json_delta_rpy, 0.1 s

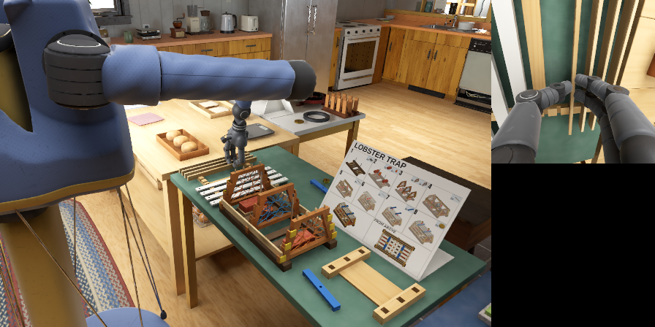R 640 275 820, -4 21 -98, -18 96 21, 1, tips 0 -12 176, 15 11 178, -15 11 178. Camera 96 -1127 1575, 35 82 -45, 92 -39 1

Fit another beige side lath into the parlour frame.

{"arm": {"position": {"x": 0.7, "y": -5.9, "z": 11.5}, "rotation": {"roll": 0.0, "pitch": 0.0, "yaw": 0.5}, "grip": 0.00}}
